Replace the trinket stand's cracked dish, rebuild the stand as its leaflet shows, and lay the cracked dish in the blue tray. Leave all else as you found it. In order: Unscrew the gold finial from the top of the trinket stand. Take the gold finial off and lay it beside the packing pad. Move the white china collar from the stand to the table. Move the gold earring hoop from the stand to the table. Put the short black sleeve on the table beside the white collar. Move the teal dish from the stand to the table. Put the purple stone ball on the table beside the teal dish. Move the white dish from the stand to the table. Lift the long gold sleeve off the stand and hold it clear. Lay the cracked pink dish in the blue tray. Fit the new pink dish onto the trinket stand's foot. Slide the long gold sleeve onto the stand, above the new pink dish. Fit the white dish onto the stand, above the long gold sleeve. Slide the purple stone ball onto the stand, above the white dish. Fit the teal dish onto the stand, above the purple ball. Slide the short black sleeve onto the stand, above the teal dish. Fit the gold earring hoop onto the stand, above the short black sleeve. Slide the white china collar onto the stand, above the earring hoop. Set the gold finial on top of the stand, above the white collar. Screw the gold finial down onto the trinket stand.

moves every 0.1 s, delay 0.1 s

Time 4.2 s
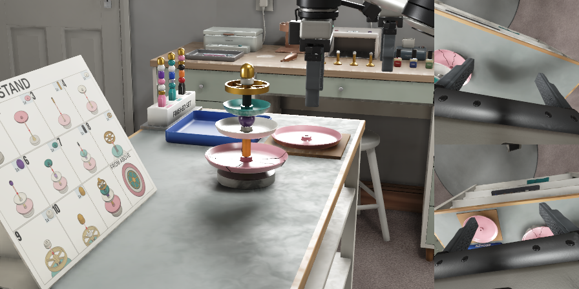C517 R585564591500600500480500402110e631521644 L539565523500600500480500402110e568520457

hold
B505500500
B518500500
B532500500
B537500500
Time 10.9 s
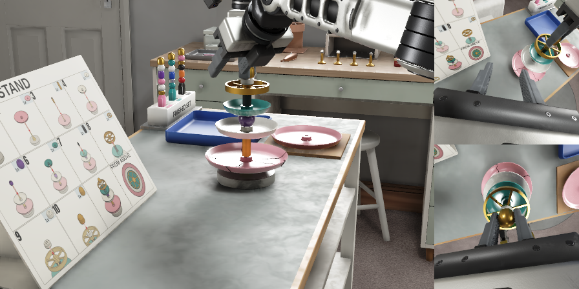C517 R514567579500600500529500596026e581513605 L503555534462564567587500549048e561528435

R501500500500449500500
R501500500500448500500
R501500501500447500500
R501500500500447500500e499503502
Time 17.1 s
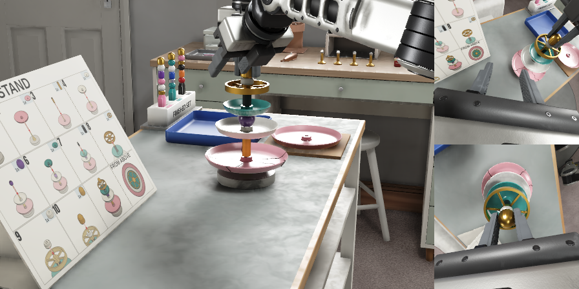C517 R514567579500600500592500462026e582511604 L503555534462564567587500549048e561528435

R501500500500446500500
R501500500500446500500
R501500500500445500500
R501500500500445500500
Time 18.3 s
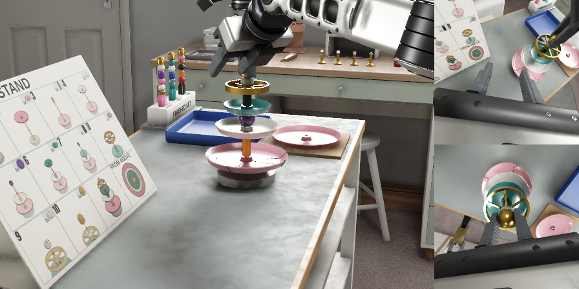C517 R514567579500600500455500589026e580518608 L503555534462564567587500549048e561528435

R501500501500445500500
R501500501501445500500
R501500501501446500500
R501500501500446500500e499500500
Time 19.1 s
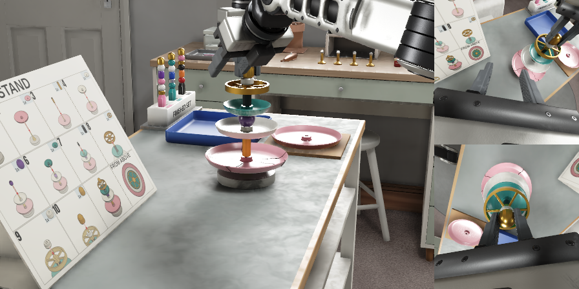C517 R514567579500600500413500450026e579522609 L503555534462564567587500549048e561528435

R500500501500445500500
R500500501500446500500
R500500501500453500500
R500500501500461500511
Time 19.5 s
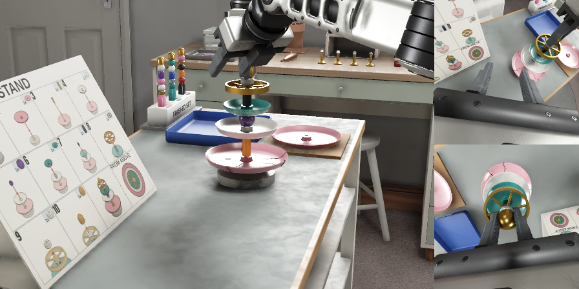C517 R514567579500600500476500403026e578524609 L503555534462564567587500549048e561528435

R500500501500477500500
R500500500500492500500
hold
R500500499500503500500
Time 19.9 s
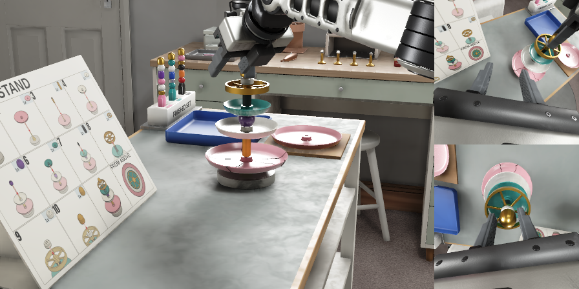C517 R514567580500600500513500401037e578525610 L503555534462564567587500549048e561528435

R500500500500519500500
R500500500500537500500
R500500500500549500500e503494500
R500500500500553500500
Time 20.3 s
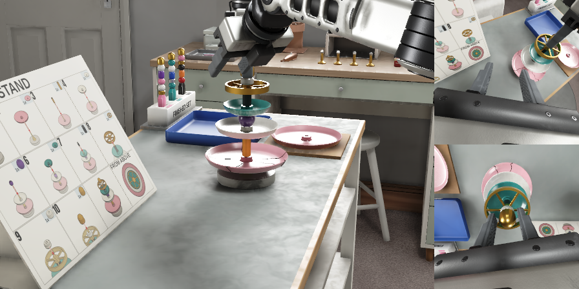C517 R514567579500600500485500401037e578524610 L503555534462564567587500549048e561528435

R500499500500555500500
R500500499500555500500
R500500500500555500500
R500500500500555500500
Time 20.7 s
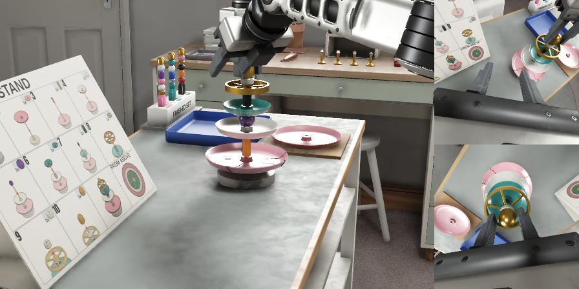C517 R514567579500600500418500443037e579522609 L503555534462564567587500549048e561528435

R500500500500555500500
R500500500500555500500
R500500500500555500500e502493498
R500500500500555500500
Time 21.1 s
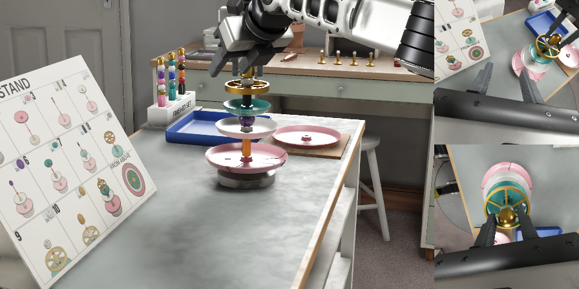C517 R514567579500600500402500521037e579521609 L503555534462564567587500549048e561528435

R500500500500555500500
R500500500500555500500
R500500500500555500500
R500500500500555500500
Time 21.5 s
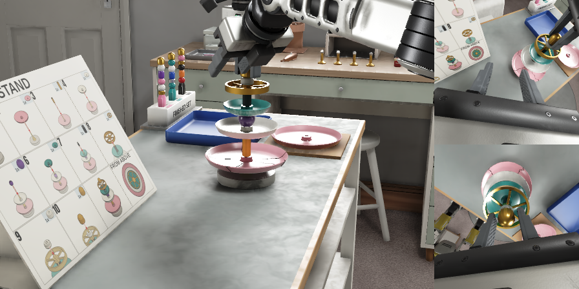C517 R514567579500600500449500586037e580519608 L503555534462564567587500549048e561528435

R500500500500555500500
R500500500500555500500
R500500500500555500500e503492496
R500500499500555500500
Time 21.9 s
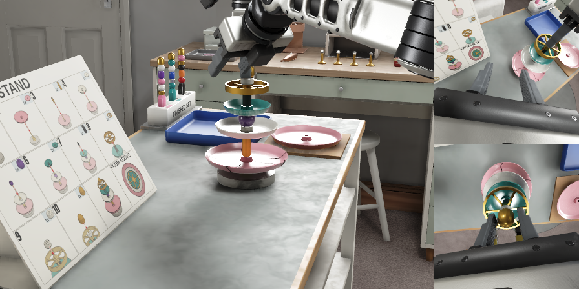C517 R514567579500600500528500596037e580517608 L503555534462564567587500549048e561528435

R500499500500555500500
R500500501500555500500
R500500500500555500500
R500500500500555500500
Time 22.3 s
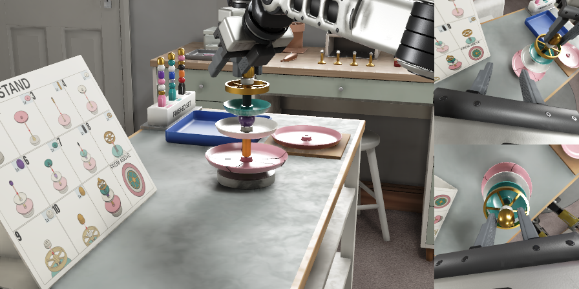C517 R514567579500600500589500545037e581514606 L503555534462564567587500549048e561528435

R500500500500555500500
R500500500500554500500
R500500500500548500500
R500500500500540500500
